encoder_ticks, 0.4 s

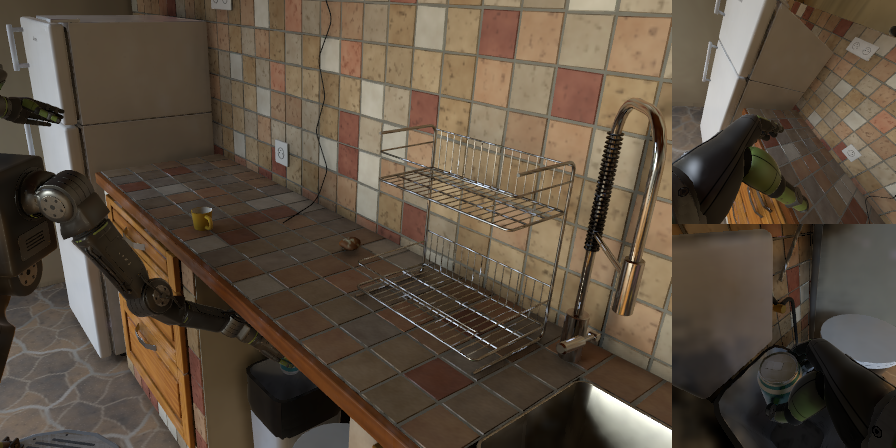R joints 9 26 14 38 -47 -31 153, 379 -659 551, 62 -28 -73, -41 -91 0, 63, tips 15 8 125, 21 86 125, 4 86 126, -12 81 122, -28 82 109. L joints 90 37 -50 134 51 -93 139, 434 34 1225, 44 -81 -40, -87 -49 4, 96, tips 15 12 123, 21 -106 124, 4 -106 125, -13 -107 122, -28 -104 102. Torso joints 377. Camera -1077 -995 1578, 92 13 -38, 15 -99 2
2145,2342,2211,2485,1513,1701,3787,63,15,8,125,21,86,125,4,86,126,-12,81,122,-28,82,109,3072,2468,1482,3575,2631,989,3629,96,15,12,123,21,-106,124,4,-106,125,-13,-107,122,-28,-104,102,377

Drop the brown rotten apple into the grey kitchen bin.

2145,2342,2211,2485,1514,1700,3786,81,15,-1,125,21,94,125,4,96,126,-12,95,122,-28,95,107,3072,2468,1482,3574,2630,989,3629,96,15,12,123,21,-106,124,4,-106,125,-13,-107,122,-28,-104,102,377
